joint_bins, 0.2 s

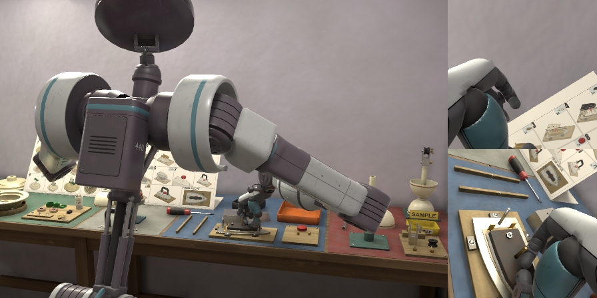R joints 62 48 -61 109 59 -55 -2, 637 -113 36, 0 -2 -100, 59 81 -2, 0, tips 25 45 134, 28 70 136, 9 54 90. L joints 68 44 -32 106 26 -76 40, 845 301 343, 36 5 -93, -93 -10 -36, 39, tips 22 -17 145, 22 -99 147, 9 -54 92. Torso joints 505. Base. Camera -988 -625 677, 92 35 -20, 35 -93 0

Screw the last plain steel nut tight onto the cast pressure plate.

126 128 129 129 124 128 133 0 128 129 128 128 128 128 128 128 127 128 128 128 128 128 128 128 84 128 128 128 128 128 128 128 128 128 128 128 128 128
